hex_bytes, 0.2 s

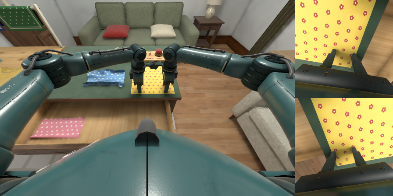R 103 443 426, 0 100 -1, 0 1 100, 49. L -43 444 423, 0 100 -1, 1 -1 -100, 49. Base. Head 0 52. Camera 1238, 0 79 62, 100 0 0

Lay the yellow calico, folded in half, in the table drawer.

8028018308008008008E98028008358008008008EB800800800800800
